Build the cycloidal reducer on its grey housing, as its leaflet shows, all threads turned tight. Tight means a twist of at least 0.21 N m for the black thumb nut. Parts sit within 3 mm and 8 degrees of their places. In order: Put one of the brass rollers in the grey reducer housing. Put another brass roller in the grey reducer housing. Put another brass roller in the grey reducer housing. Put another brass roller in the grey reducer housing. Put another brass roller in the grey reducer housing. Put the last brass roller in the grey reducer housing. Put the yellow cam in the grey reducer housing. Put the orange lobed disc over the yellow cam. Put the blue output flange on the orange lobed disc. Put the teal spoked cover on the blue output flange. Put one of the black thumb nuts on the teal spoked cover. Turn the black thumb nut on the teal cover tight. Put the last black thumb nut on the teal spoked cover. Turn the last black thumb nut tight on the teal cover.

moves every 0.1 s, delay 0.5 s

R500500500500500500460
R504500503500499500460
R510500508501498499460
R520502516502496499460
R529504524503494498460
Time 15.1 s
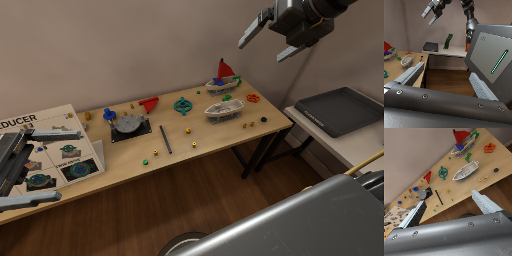C548 R547543353471579554595532506110e624490289 L446564288597515517516505401110e352591229

R537510530503492497471
R541517534504490496500
R540527533505489496500
R537535531505489496500
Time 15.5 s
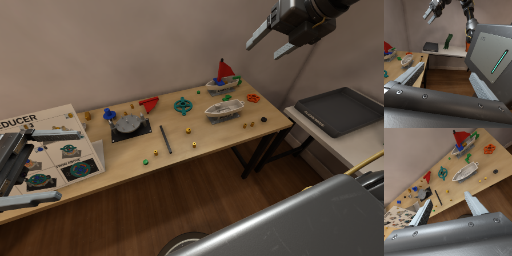C548 R550543356470579554595531508063e627493289 L446564288597515517516505402110e352591229

R532543526505489496500
R527549523506489496500
R521553518506489497500
R517555515506489497500
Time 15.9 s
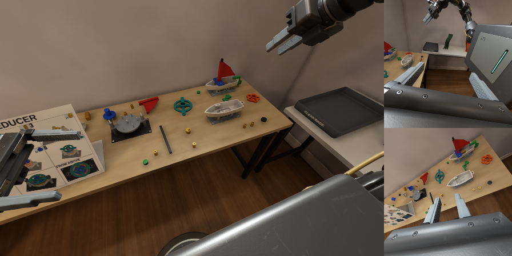C548 R563548366467578553594527520034e633502291 L446564288597515517516505402110e352591229

R514557512506489497500
R511558510506489497500
R510559508506489498500e502579504
R509558508506489498500e498576498
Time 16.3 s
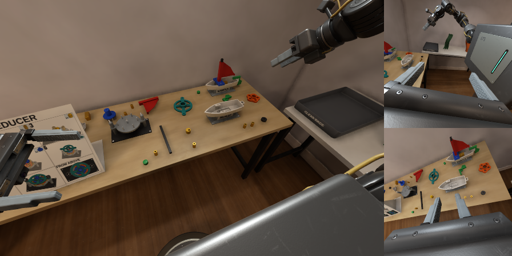C548 R575564375462576553591520536034e642521294 L446564288597515517516505402110e352591229

R510560508506490498500
R510558509506490498500
R510559508506489499500
R510558508506489499500
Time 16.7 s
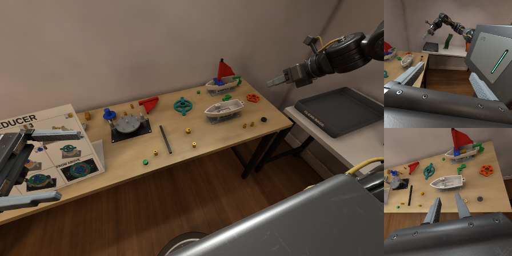C548 R580586380457573553585514550034e647547297 L446564288597515517516505402110e352591229

R509557508506490499500
R509555508506490499500
R507546507505492500500
R506537505504494500500
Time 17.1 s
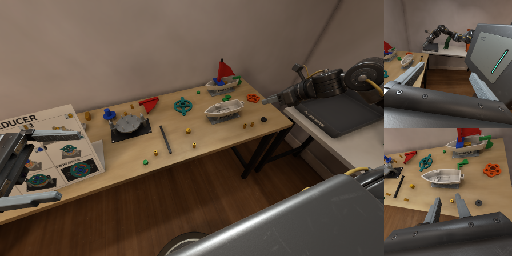C548 R584609383451570552577508563034e645573295 L446564288597515517516505402110e352591229

R503526503
R502517501
R500510500
R500506500
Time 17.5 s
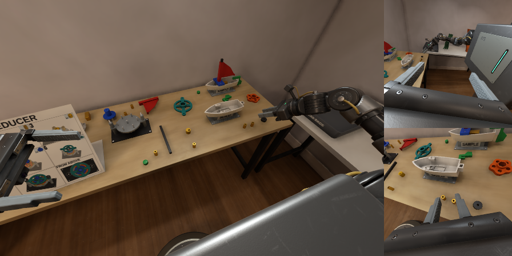C548 R588631386444567549568502574034e642586292 L446564288597515517516505402110e352591229

hold
hold
hold
R498505501500499500500
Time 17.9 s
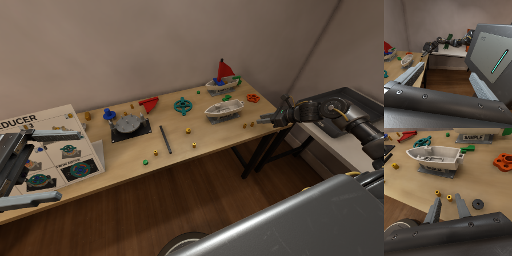C548 R589641387442565549565500576034e640591293 L446564288597515517516505402110e352591229

R495510503
R493517506
R492518507
R492518507
R493515506
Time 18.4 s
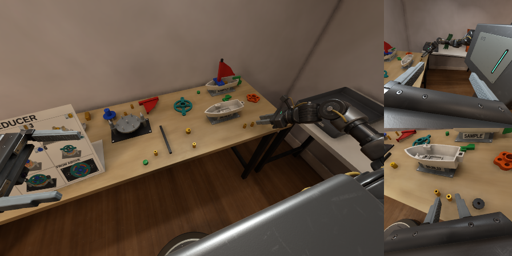C548 R589642387442566549565500576034e640592293 L446564288597515517516505401110e352591229

R494512504
R496509503
hold
hold
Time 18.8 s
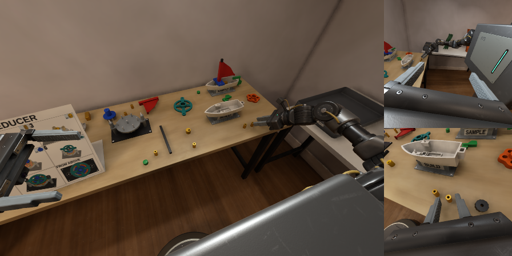C548 R587647389442566548564500577034e637595295 L446564288597515517516505401110e352591229

hold
R500500500500500499466
hold
R499500500500500500500
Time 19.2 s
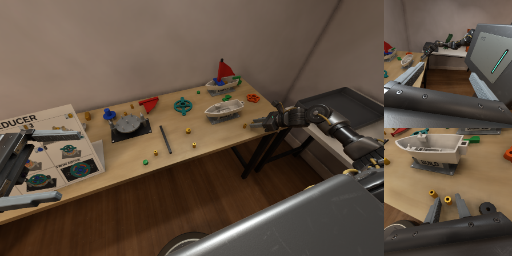C548 R585652391442565548564500577034e634598297 L446564288597515517516505401110e352591229

hold
hold
hold
hold
hold
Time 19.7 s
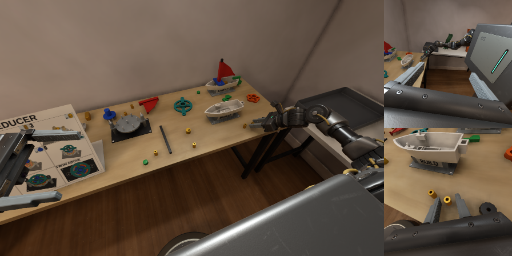C548 R585653391443566548564500577032e634598297 L446564288597515517516505401110e352591229

R500492500e501500500
R499482500e503495500
R497468500e506489501
R492459500
R482453500
R471452500
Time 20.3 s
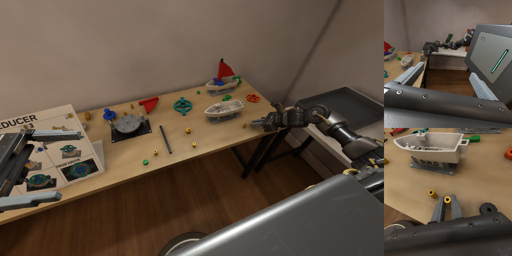C548 R584653391442566548564500577015e634598297 L446564288597515517516505401110e352591229

R460457501
R452466501
R445476501
R442484501e471515529
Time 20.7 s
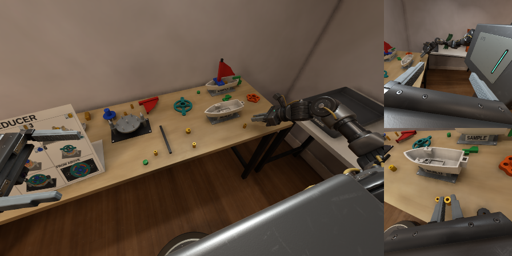C548 R582640391442566549564500576015e636595297 L446564288597515517516505401110e352591229

R440491502
R440496501
R439498501
R439499501
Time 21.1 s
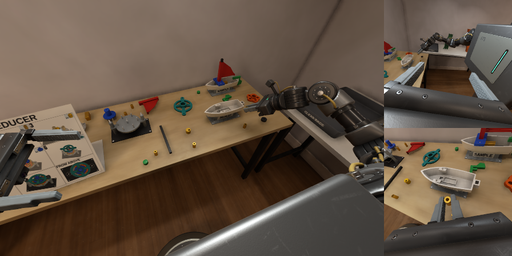C548 R567625392443566549565500576015e634591304 L446564288597515517516505401110e352591229

R438499501
R439499501
R440500501e450511522
R439500501e448510520
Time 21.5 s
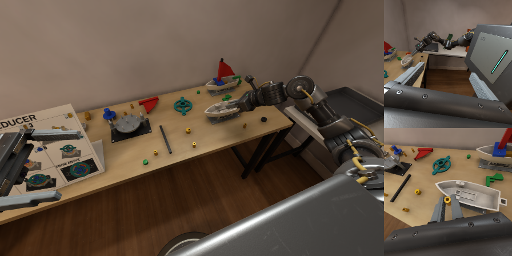C548 R544622393442566548564500577015e622597315 L446564288597515517516505401110e352591229

R439500501e447508518
R440499501
R439499501
R439499501
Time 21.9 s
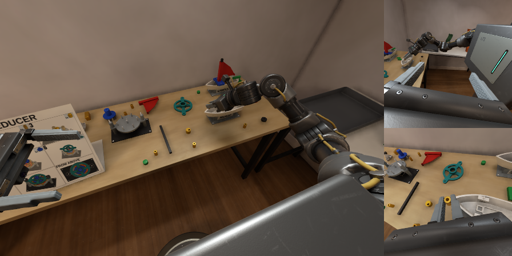C548 R521621394442566548564500577015e606602326 L446564288597515517516505401110e352591229

R439500501
R440500501
R440500501
R440500501e449496502
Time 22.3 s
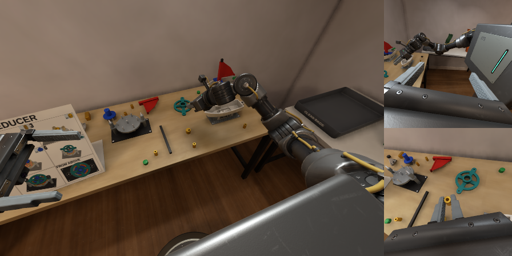C548 R497622395442566548564500577015e586605333 L446564288597515517516505401110e352591229

R440500501e449494500
R439501501
R440502502
R441504501
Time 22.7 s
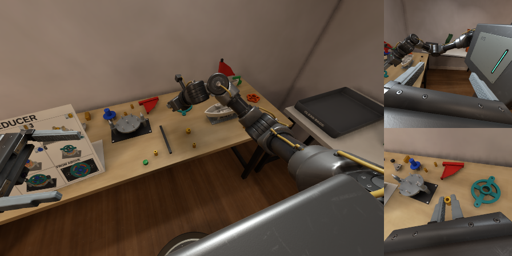C548 R474622396442566548564500577015e567604338 L446564288597515517516505401110e352591229

R444507501
R448509501
R459512501
R470513501
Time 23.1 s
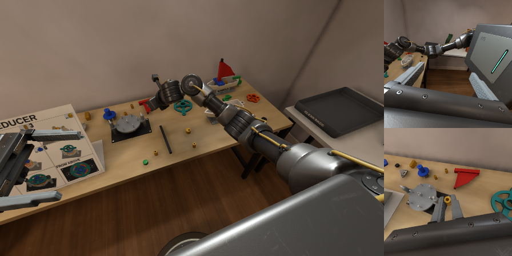C548 R450622397442566548564500577015e547601339 L446564288597515517516505402110e352591229

R485513501
R495511501
R501509501
hold
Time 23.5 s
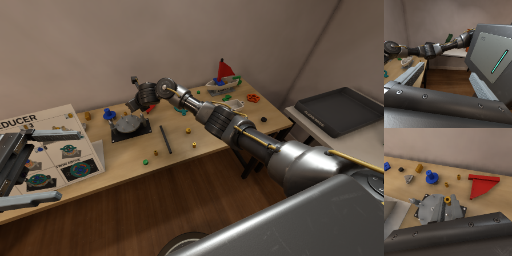C548 R429625397442566548564500577015e529594338 L446564288597515517516505401110e352591229

R501502501
hold
hold
hold
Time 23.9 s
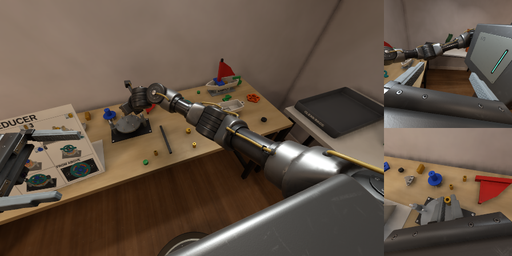C548 R423630398442566548564500577015e521592336 L446564288597515517516505401110e352591229

R501501500
R502503501
R502504501
R501505501
R500506500
R500507500
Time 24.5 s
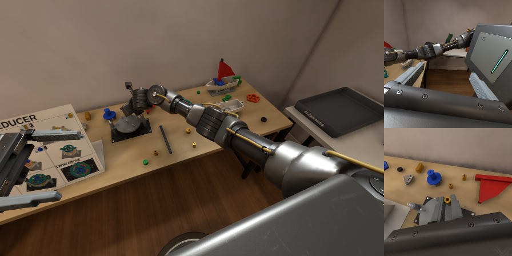C548 R423631398442566549564500577015e521593335 L446564288597515517516505401110e352591229

R500509500
R500510500
R500511500
R500510500
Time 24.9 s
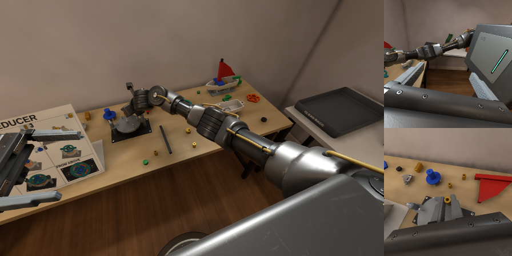C548 R424632398442566549564500577015e522593335 L446564288597515517516505401110e352591229

R500508500
R500505500
hold
hold
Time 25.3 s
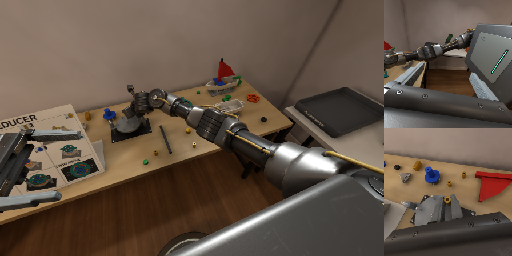C548 R424635398442566549564500577015e521594335 L446564288597515517516505401110e352591229

hold
R500502500500500500510
R500502500500500500508
hold
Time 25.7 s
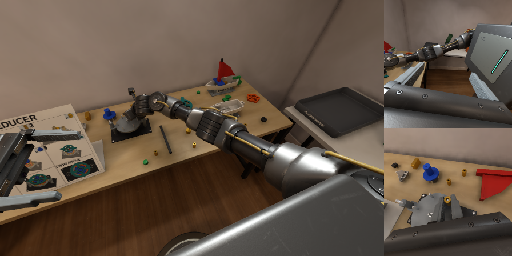C548 R424639398442566549564500577015e521595334 L446564288597515517516505401110e352591229

hold
R500499500
hold
hold
hold
